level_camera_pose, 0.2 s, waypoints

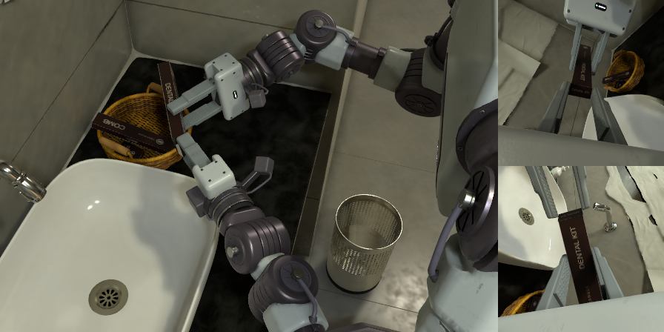R -115 714 691, -81 15 -56, -16 -99 -4, 36. L -89 712 628, -51 6 86, 16 99 3, 37. Camera 968, 2 77 64, 100 -2 0
R471678423419515444484401496036 L478678407449506586516599503037

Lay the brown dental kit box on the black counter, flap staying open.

R471679423419516444484401496031 L478678407434508575516599504036
